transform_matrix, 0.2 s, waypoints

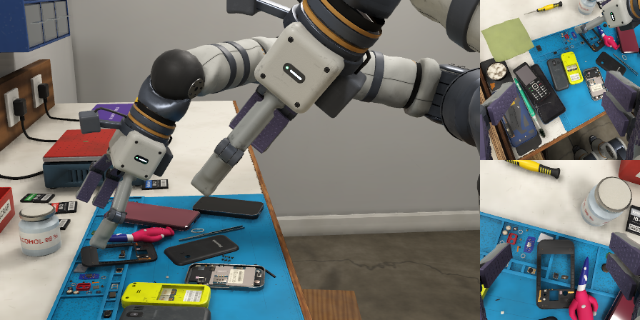R 644 -34 66, 53 3 -85, 24 -97 11, 109. L 469 186 224, 51 -37 -78, -43 -89 14, 100. Camera 498 662 374, -8 -95 -31, -100 8 0
right matrix: 0.818 0.236 0.525 0.644 0.259 -0.965 0.030 -0.034 0.514 0.112 -0.851 0.066; gripper: 0.109
left matrix: 0.747 -0.432 0.505 0.469 -0.268 -0.891 -0.366 0.186 0.608 0.138 -0.782 0.224; gripper: 0.100

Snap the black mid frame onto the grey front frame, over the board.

right matrix: 0.820 0.241 0.520 0.642 0.261 -0.965 0.035 -0.032 0.510 0.107 -0.853 0.047; gripper: 0.062
left matrix: 0.747 -0.432 0.505 0.469 -0.268 -0.891 -0.366 0.186 0.608 0.137 -0.782 0.223
